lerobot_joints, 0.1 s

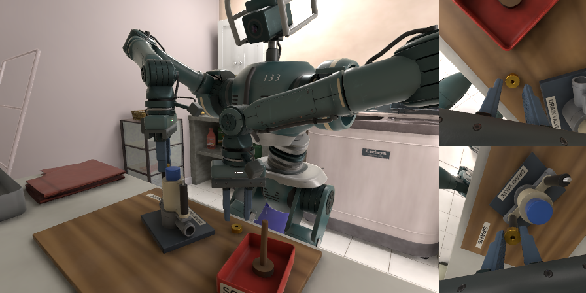R joints 122 18 -118 103 -63 69 120, 413 -43 953, 0 0 -100, 73 68 0, 23. L joints 101 40 -111 126 -91 74 -48, 342 126 858, -1 -1 -100, 73 -68 0, 32. Torso joints 336. Base. Camera 714 437 1125, -70 -68 -23, -70 72 0
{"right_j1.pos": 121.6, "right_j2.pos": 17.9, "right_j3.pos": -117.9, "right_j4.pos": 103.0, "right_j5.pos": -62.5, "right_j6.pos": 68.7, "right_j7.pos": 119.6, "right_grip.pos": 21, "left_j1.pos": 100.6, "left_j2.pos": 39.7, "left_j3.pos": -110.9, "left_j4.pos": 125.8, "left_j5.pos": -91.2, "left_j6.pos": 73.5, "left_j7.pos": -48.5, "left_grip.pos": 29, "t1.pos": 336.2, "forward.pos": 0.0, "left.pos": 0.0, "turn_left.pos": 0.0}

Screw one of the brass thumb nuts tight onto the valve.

{"right_j1.pos": 124.7, "right_j2.pos": 16.6, "right_j3.pos": -121.9, "right_j4.pos": 103.4, "right_j5.pos": -59.7, "right_j6.pos": 65.0, "right_j7.pos": 145.3, "right_grip.pos": 0, "left_j1.pos": 100.7, "left_j2.pos": 39.7, "left_j3.pos": -110.8, "left_j4.pos": 125.7, "left_j5.pos": -91.0, "left_j6.pos": 73.6, "left_j7.pos": -48.5, "left_grip.pos": 29, "t1.pos": 335.6, "forward.pos": 0.1, "left.pos": 0.0, "turn_left.pos": 0.0}
